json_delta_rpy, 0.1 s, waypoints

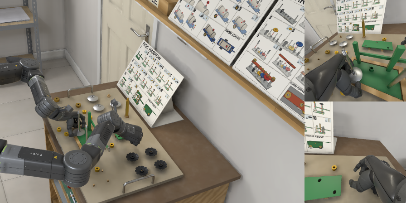R 676 -114 61, 18 38 -91, 91 -42 0, 17, tips 15 24 124, 15 69 125, 6 43 74, -10 40 66, -21 39 60. L 485 46 33, 28 -32 -90, -76 -65 0, 34, tips 15 -13 110, 15 -81 112, 6 -43 74, -10 -41 64, -22 -40 58. Base. Camera 64 -1255 1157, 43 71 -56, 88 -46 9

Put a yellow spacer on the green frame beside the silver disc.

{"right": {"position": {"x": -0.4, "y": -0.4, "z": 3.6}, "thumb": {"thumb_x": -0.4, "thumb_y": -0.6, "thumb_z": 0.8}, "index": {"index_x": -0.2, "index_y": 0.3, "index_z": 0.0}, "middle": {"middle_x": -0.1, "middle_y": 0.0, "middle_z": 0.1}, "ring": {"ring_x": -0.1, "ring_y": 0.2, "ring_z": -1.1}, "little": {"little_x": -0.5, "little_y": 0.0, "little_z": 0.0}}, "left": {"position": {"x": -0.5, "y": -0.3, "z": 3.9}, "rotation": {"roll": 0.3, "pitch": 0.0, "yaw": -0.3}, "thumb": {"thumb_x": -0.6, "thumb_y": 0.0, "thumb_z": 0.4}, "index": {"index_x": 0.5, "index_y": -0.8, "index_z": 0.8}, "middle": {"middle_x": 0.0, "middle_y": -0.1, "middle_z": -0.2}, "ring": {"ring_x": 0.0, "ring_y": 1.0, "ring_z": 1.0}, "little": {"little_x": 0.2, "little_y": -0.1, "little_z": 0.1}}, "base": {"forward": -0.1, "left": 0.0, "turn_left": 0.0}}
